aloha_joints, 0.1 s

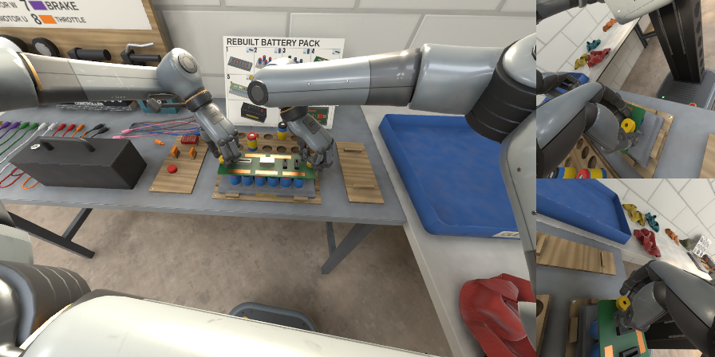R joints 103 32 -92 89 116 -111 -167, 509 -46 107, 0 0 -100, -49 -87 0, 28, tips 17 25 124, 26 70 124, 6 69 124, -13 40 66. L joints 97 77 -111 92 -32 74 72, 483 196 106, -1 -1 -100, 49 87 -1, 29, tips 17 -24 123, 26 -70 125, 6 -69 125, -13 -40 67. Torso joints 547. Base. Head 9 52. Camera 125 12 495, 61 10 -78, 16 -99 0
[1.693, 1.349, -1.946, 1.605, -0.551, 1.289, 1.261, 0.30, 0.017, -0.024, 0.123, 0.026, -0.070, 0.125, 0.006, -0.069, 0.125, -0.013, -0.040, 0.067, 1.806, 0.554, -1.610, 1.558, 2.029, -1.937, -2.907, 0.30, 0.017, 0.025, 0.124, 0.026, 0.070, 0.124, 0.006, 0.069, 0.124, -0.013, 0.040, 0.066, 0.547, 0.000, 0.000, 0.000, 0.158, 0.901]

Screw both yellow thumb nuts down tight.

[1.691, 1.341, -1.945, 1.597, -0.553, 1.302, 1.244, 0.19, 0.017, -0.029, 0.123, 0.025, -0.063, 0.125, 0.006, -0.063, 0.125, -0.013, -0.040, 0.066, 1.817, 0.552, -1.625, 1.551, 2.047, -1.927, -2.901, 0.19, 0.017, 0.030, 0.124, 0.026, 0.066, 0.124, 0.006, 0.064, 0.124, -0.013, 0.040, 0.066, 0.548, 0.000, 0.000, 0.000, 0.157, 0.900]
